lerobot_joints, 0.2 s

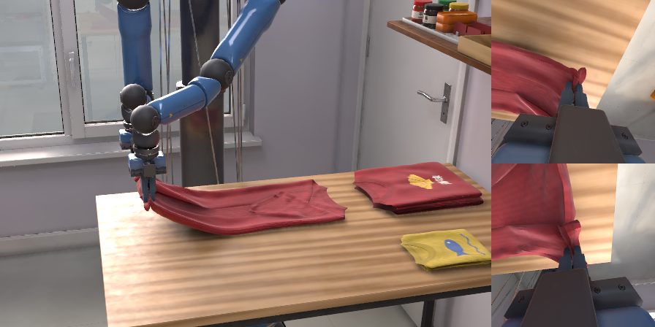R joints 1 -12 128 1 -113 -10, 354 -217 138, 5 1 -100, 17 -99 0, 8. L joints -41 49 40 0 -88 50, 545 -184 138, 0 -1 -100, 16 -99 1, 8. Torso joints 776. Base. Camera 2230 -127 944, -91 11 -39, 12 99 1
{"right_j1.pos": 0.7, "right_j2.pos": -12.1, "right_j3.pos": 127.6, "right_j4.pos": 0.5, "right_j5.pos": -112.9, "right_j6.pos": -10.0, "right_grip.pos": 8, "left_j1.pos": -40.6, "left_j2.pos": 48.7, "left_j3.pos": 39.6, "left_j4.pos": 0.3, "left_j5.pos": -88.1, "left_j6.pos": 50.0, "left_grip.pos": 8, "t1.pos": 776.2, "forward.pos": 0.0, "left.pos": 0.0, "turn_left.pos": 0.0}

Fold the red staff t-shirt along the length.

{"right_j1.pos": 0.7, "right_j2.pos": -12.3, "right_j3.pos": 126.7, "right_j4.pos": 0.5, "right_j5.pos": -111.7, "right_j6.pos": -10.0, "right_grip.pos": 7, "left_j1.pos": -40.6, "left_j2.pos": 49.1, "left_j3.pos": 37.8, "left_j4.pos": 0.3, "left_j5.pos": -86.7, "left_j6.pos": 50.0, "left_grip.pos": 7, "t1.pos": 800.7, "forward.pos": -0.1, "left.pos": 0.1, "turn_left.pos": 0.0}
